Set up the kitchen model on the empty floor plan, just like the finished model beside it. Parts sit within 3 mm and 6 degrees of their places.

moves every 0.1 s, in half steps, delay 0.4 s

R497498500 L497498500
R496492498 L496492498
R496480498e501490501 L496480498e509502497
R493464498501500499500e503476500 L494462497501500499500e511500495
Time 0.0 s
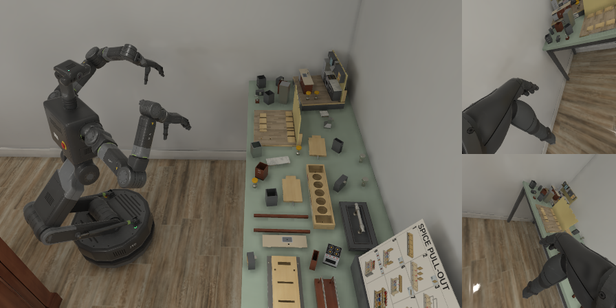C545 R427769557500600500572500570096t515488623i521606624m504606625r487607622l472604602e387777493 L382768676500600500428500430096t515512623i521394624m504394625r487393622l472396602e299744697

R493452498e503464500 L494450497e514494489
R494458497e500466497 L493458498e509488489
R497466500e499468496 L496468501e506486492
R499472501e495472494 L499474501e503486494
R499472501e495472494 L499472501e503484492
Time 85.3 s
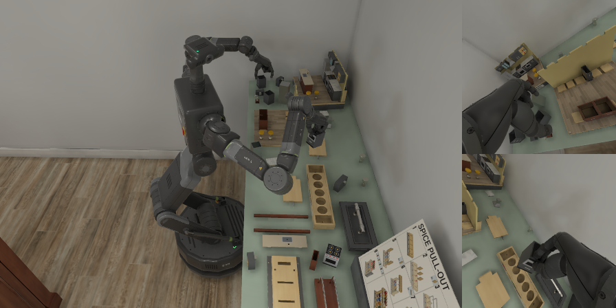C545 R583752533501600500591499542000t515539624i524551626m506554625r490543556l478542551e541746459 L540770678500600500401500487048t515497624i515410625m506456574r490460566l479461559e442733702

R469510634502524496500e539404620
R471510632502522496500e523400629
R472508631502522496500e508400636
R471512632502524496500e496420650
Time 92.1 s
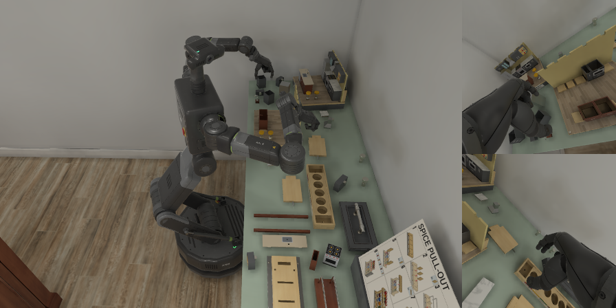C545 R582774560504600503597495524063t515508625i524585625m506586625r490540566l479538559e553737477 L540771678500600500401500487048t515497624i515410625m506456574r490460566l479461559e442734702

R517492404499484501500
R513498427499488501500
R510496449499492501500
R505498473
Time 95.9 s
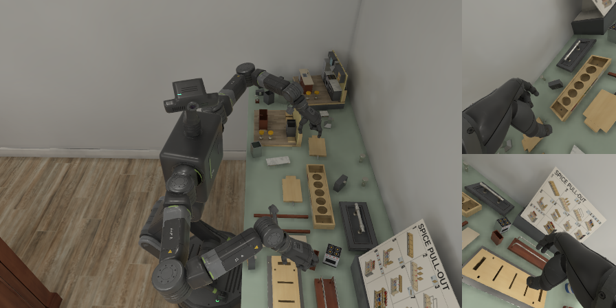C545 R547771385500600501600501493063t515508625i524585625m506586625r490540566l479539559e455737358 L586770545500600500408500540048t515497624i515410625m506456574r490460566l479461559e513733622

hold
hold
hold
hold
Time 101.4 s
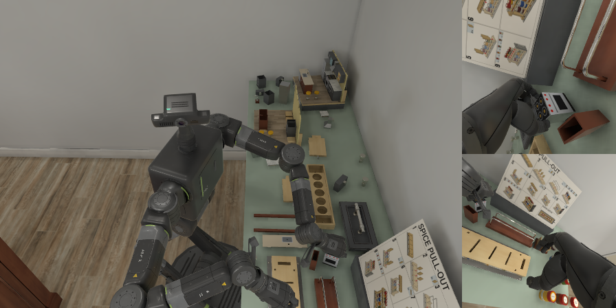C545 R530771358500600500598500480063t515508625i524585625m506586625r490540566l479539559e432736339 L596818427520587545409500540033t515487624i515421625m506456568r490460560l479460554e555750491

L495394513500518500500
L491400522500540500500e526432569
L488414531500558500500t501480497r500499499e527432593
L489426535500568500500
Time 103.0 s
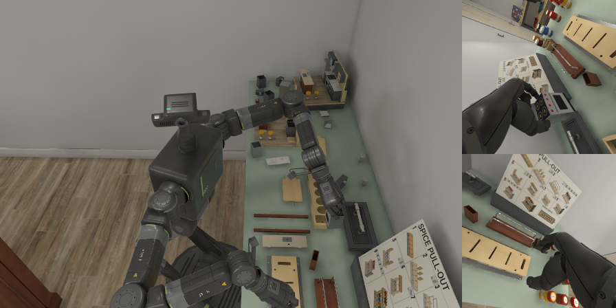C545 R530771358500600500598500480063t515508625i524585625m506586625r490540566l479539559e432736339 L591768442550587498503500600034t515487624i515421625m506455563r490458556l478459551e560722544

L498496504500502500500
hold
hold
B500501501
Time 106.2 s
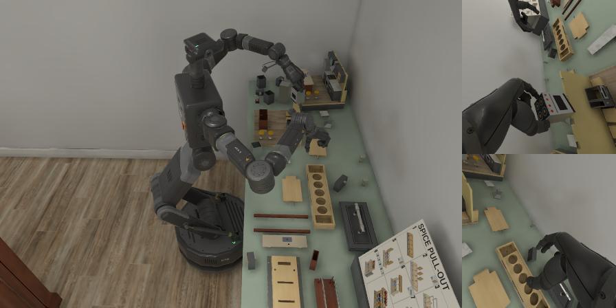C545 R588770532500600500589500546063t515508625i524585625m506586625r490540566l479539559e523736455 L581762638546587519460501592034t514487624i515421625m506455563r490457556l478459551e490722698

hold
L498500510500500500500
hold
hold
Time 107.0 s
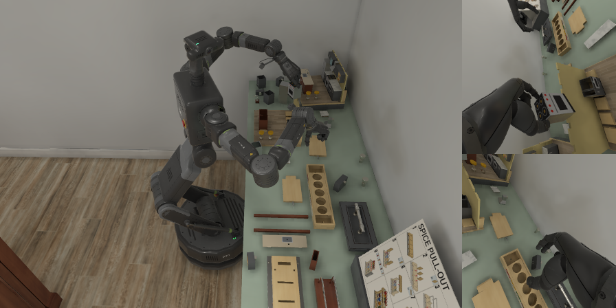C545 R589771539500600500587500548063t515508625i524585625m506586625r490540566l479539559e526736461 L579762645545587521458500591034t514487624i515421625m506455563r490457556l478459551e486723703

L490484507500514500500
L481474512500530500500
L471484519500548500500
L465512522500558500500
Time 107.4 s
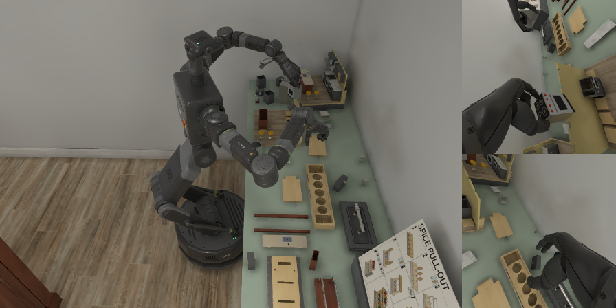C545 R589771539500600500587500548063t515508625i524585625m506586625r490540566l479539559e526736461 L579762644545587521458500591034t514487624i515421625m506455563r490457556l478459551e486722703

L471560519500552500500
L480600514500536500500e494562508
L487626507500522500500e494560505
L491628505500516500500e496558501
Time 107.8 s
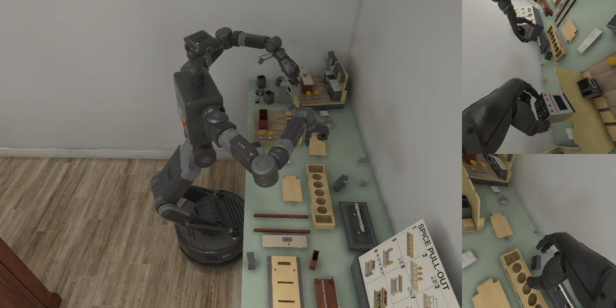C545 R589771539500600500587500548063t515508625i524585625m506586625r490540566l479539559e526736461 L576759646548587513475500597034t514487624i515421625m506455563r490457556l478459551e484725704

L493628504e500558497
L496620501500504500500e500558494
L503608497e509552489
L514586495e517542484
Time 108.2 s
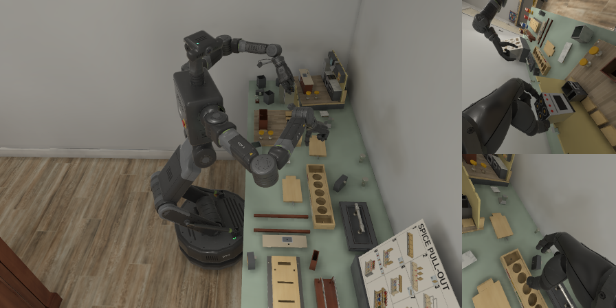C545 R589771539500600500588500548063t515508625i524585625m506586625r490540566l479539559e526736461 L572773648549587500501500600034t514487624i515421625m506455563r490457556l478459551e483737706

L519560493e522528482
L516538493
L510516496
L504508499t502480497i502519497
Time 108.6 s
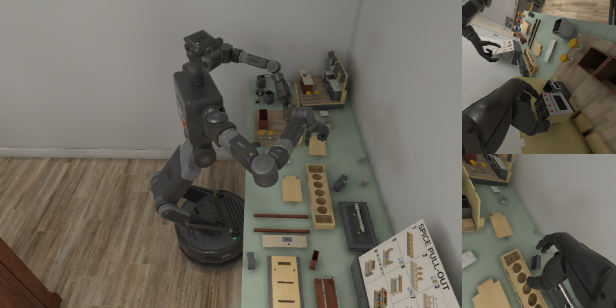C545 R589771539500600500588500548063t515508625i524585625m506586625r490540566l479539559e526736461 L572800648549587497506500600034t514487624i515421625m506455563r490457556l478459551e483748705

hold
hold
hold
L504506496500498500500
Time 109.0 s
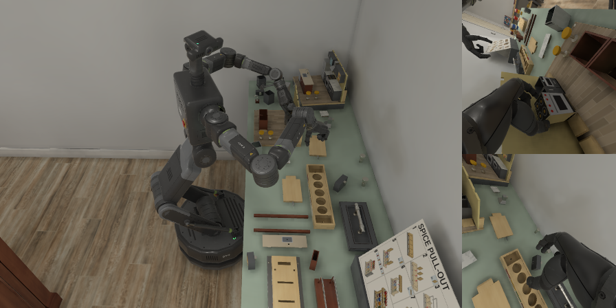C545 R589771539500600500588500548063t515508625i524585625m506586625r490540566l479539559e526736461 L575810647549587497506500600034t514487624i515421625m506455563r490457556l478459551e487753702

L510516490499496501500
L510522490
L506520495t501485498i501515498
Lt500495500i500505500
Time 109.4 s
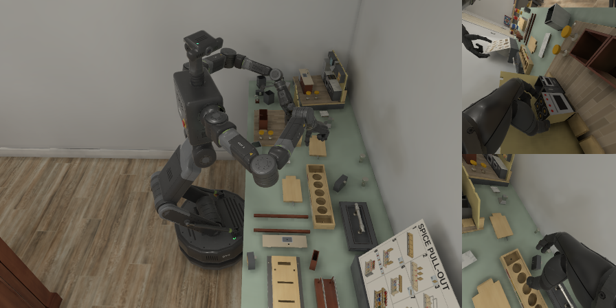C545 R589771539500600500587500548063t515508625i524585625m506586625r490540566l479539559e526736461 L575810647549587497506500600034t515487624i515421625m506455563r490457556l478459551e487753702

Lt500501500i500499500
Lt500501500i500499500
Lt500501500i500498500
Lt500502500i500498500
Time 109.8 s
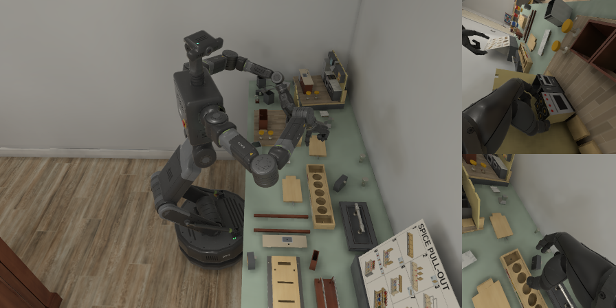C545 R589771539500600500587500548063t515508625i524585625m506586625r490540566l479539559e526736461 L578815645548588497505501600034t515487624i515421625m506455563r490457556l478459551e489755700

Lt500505500i500495500m500500502r500501501l500501501
Lt500505500i501494500m500501506r500502504l501502503
Li500496500m500500506l501502505
Li500499500m500500506r500502504
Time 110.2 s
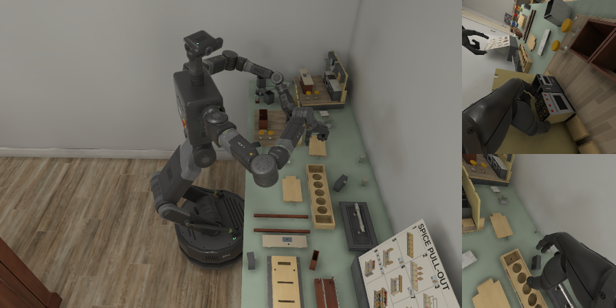C545 R589771539500600500587500548063t515508625i524585625m506586625r490540566l479539559e526736461 L578815645549587497505501600037t515489624i514418625m506455563r490457556l478459551e489756700

Lm500500505r500501505
Lm500501504l500500502
L497484500r500499503
L497462500t500499500m500500501r500500502l500500502
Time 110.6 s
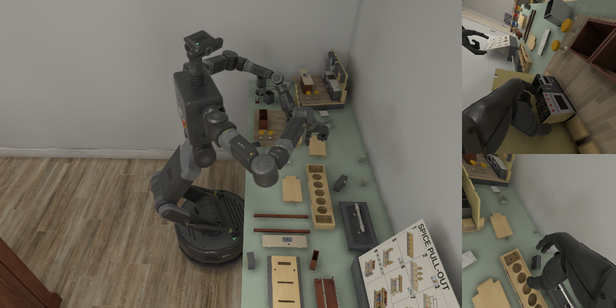C545 R589771539500600500587500548063t515508625i524585625m506586625r490540566l479539559e526736461 L578815645548587497505501600045t515494625i515412626m506456569r490459560l479461555e489755700

L492436494500504500500m500500501
L479420481500514506500l500500502e505458506
L457432458503530511500t500498500i500502500e514460498
L435466432504546518500t501492500i501508500m500500499r500500499l501500500e529476484
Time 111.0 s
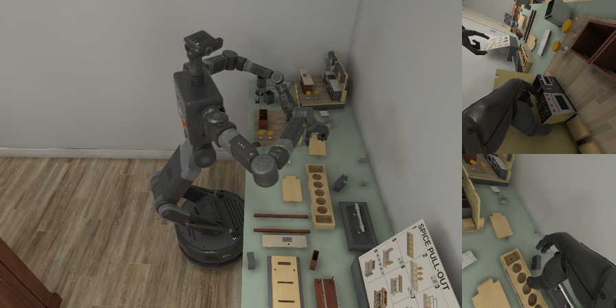C545 R589771539500600500587500548063t515508625i524585625m506586625r490540566l479539559e526736461 L577813645549587497505501600045t515494624i515413626m506457573r490460565l479461557e489755700

L420496413506556521500t500498500i500502500m499500500r500499500l501500500
L416508406508560523500t500501500i500498500m500500501r500500501
L416508406509560521500m500500501l500500501
L415508404514560520500t500502500e560494444
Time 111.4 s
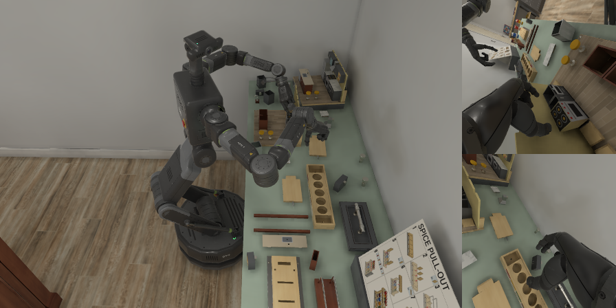C545 R589771539500600500587500548063t515508625i524585625m506586625r490540566l479539559e526736461 L572800639544590492518500598042t515493624i515414626m506457574r490460566l478461559e490748701

L413510406515560519500e563490435
L415510404516560517500e567490423
L415518407518560516500e565498414
L419524409519558512500
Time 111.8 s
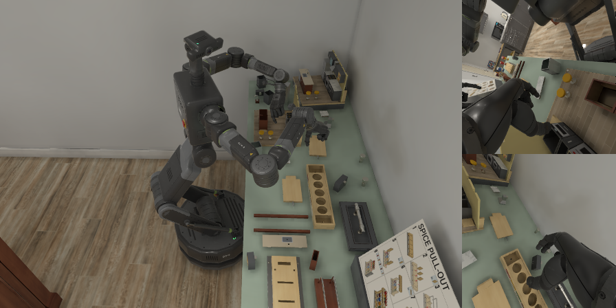C545 R589771539500600500587500548063t515508625i524585625m506586625r490540566l479539559e526736461 L555802620524596483555500583041t515492625i515414626m506457575r490460566l479461560e498748694

L424532417518552510500
L434534427515544507500
L451530448513534505500
L464524462508524503500e522506438
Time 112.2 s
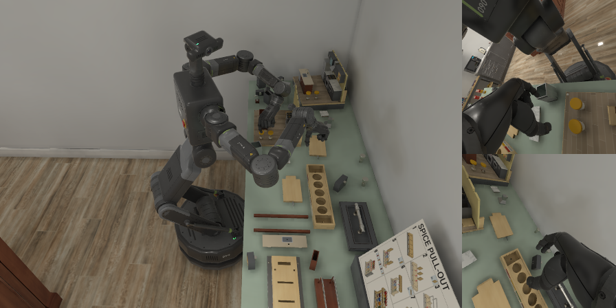C545 R589771539500600500588500548063t515508625i524585625m506586625r490540566l479539559e526736461 L538805602507599489584500554042t515492625i515414626m506457575r490460566l479461560e511746680

L477514478504514502500
L488506490
L494500497500502500500
hold
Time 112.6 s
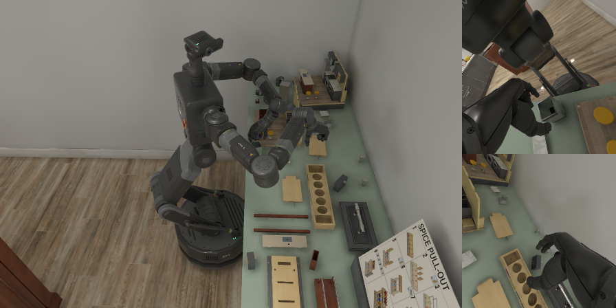C545 R589771539500600500587500548063t515508625i524585625m506586625r490540566l479539559e526736462 L526812588501600498596500528042t515492625i515414626m506457575r490460566l479461560e519749662

L499498501
hold
hold
L503514509500498500500
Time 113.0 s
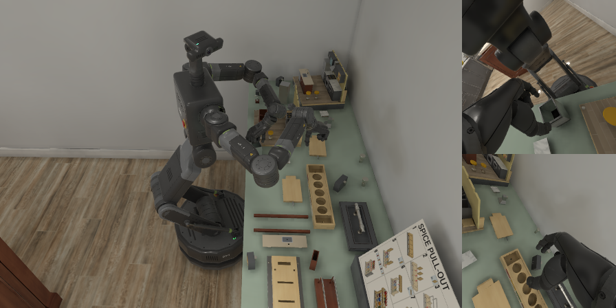C545 R589771539500600500587500548063t515508625i524585625m506586625r490540566l479539559e526736462 L524813586500600500597500523042t515492625i515414626m506457575r490460566l479461560e521750658

L505528514500496500500t500498500i500502500
L505536511t500492500i500508500
L503532506500498500500t500489500i500511500
L499520501t500497500i500503500m500500499r500500499l500500499
Lt501492499i501508499m500500497r500500498l500500498
Lt501486498i502514498r500500497l501500497
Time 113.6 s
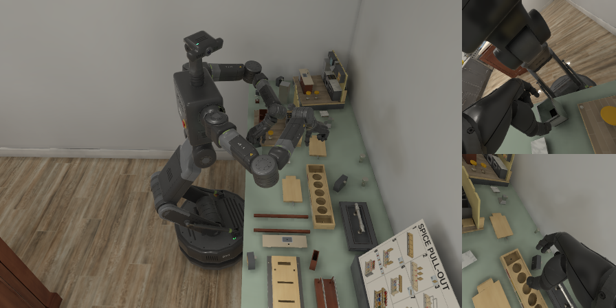C545 R589771539500600500587500548063t515508625i524585625m506586625r490540566l479539559e526736462 L525816587500600500597500524041t515492625i515414626m506457575r490460566l479461560e520751658

Lt501483497i502516497m500500497r500500497
Lt501482497i502518497m500500497r500500497l501500497
Lm500500497r500500497
Li501518497m500500497r500500497l500500498
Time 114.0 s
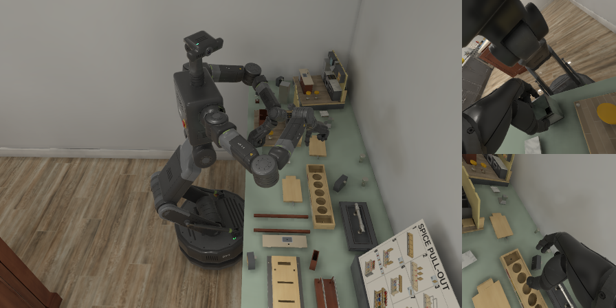C545 R589771539500600500587500548063t515508625i524585625m506586625r490540566l479539559e526736462 L526821588500600500597500525030t515484624i515422625m506457573r490460566l479461559e520754658

Lm500500497r500500497l500500498
hold
L499488501m500500497r500499497l500499498
L499468501
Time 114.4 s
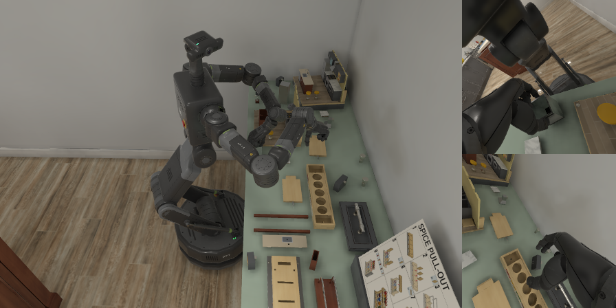C545 R589771539500600500588500548063t515508625i524585625m506586625r490540566l479539559e526736462 L525821588500600500597500525028t515483624i516423625m506456569r491460562l479461555e520754658

L501446513500490500500e498466524
L503432533500470500500m500499498r499499499l500499499e487456556
L506426555500450500500
L507426568500438500500
